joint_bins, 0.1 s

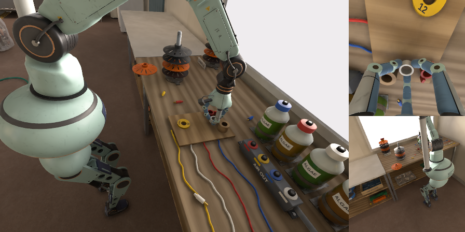R joints 29 44 91 6 38 -87, 466 -271 839, 0 0 -100, 59 81 0, 26, tips 0 -20 146, 17 10 145, -20 12 146. Torso joints 283. Base. Camera 6 -614 1324, 44 60 -67, 85 -51 10

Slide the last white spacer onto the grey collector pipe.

127 120 129 127 134 130 21 128 128 128 128 128 128 128 128 128 128 128 128 128
